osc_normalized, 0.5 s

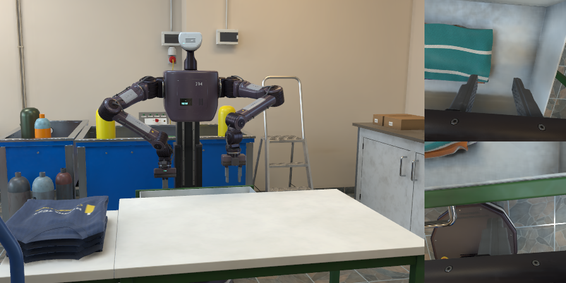R 275 -156 737, 18 0 -98, 0 -100 0, 0. L 451 156 832, 0 0 -100, 0 100 0, 48. Base. Camera 2492 -287 1349, -97 16 -16, 16 99 0

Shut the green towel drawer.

[0.233, 0.000, 0.000, 0.004, -0.081, -0.001, 1.00, 0.000, 0.000, 0.000, 0.000, 0.000, 0.000, 0.13, 0.000, 0.000, 0.000]
